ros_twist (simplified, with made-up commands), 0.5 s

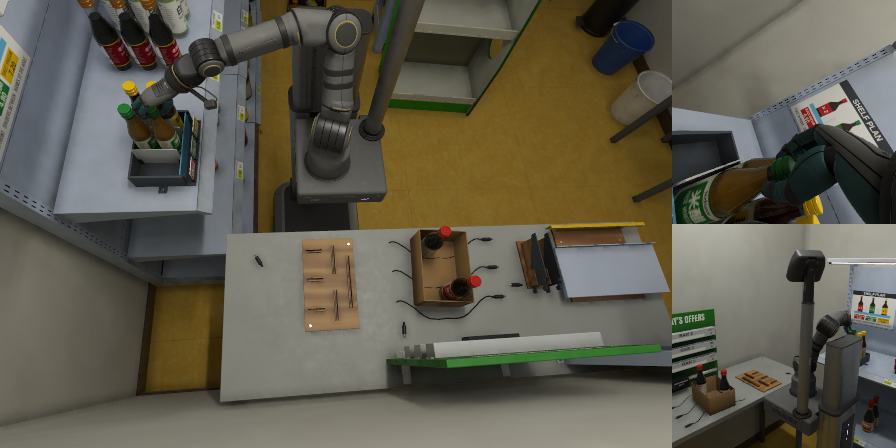R 55 -450 316, -10 -39 -91, 44 -84 31, 30, tips 13 18 105, 17 60 105, 2 61 107. Base. Camera 650 -109 1098, -34 11 -93, 7 99 9

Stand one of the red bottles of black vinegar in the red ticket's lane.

twist: {linear: {x: -0.001, y: -0.001, z: -0.002}, angular: {x: 0.00, y: 0.00, z: 0.00}}
gripper: {position: 0.047}
thumb: {thumb_x: -0.004, thumb_y: 0.010, thumb_z: 0.001}
index: {index_x: 0.002, index_y: 0.009, index_z: 0.000}
middle: {middle_x: 0.001, middle_y: 0.002, middle_z: -0.003}
cmd_vel: {linear: {x: 0.000, y: 0.000}, angular: {z: 0.000}}
